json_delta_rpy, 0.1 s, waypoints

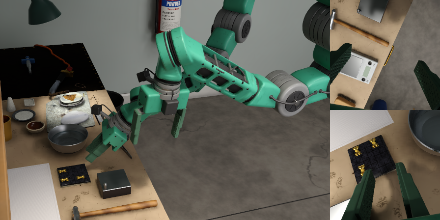R 615 66 49, 65 -15 -75, -21 -98 1, 34. L 479 248 218, 10 -10 -99, -99 -13 -9, 104. Base. Camera 807 1116 839, -32 -80 -51, -94 34 6

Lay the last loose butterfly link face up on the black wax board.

{"right": {"position": {"x": -17.4, "y": -20.5, "z": 2.5}, "rotation": {"roll": -0.8, "pitch": -2.2, "yaw": -5.2}}, "left": {"position": {"x": 0.3, "y": 0.1, "z": 0.2}, "rotation": {"roll": 0.3, "pitch": -0.1, "yaw": -0.3}}, "base": {"forward": 0.1, "left": 0.9, "turn_left": 0.0}}
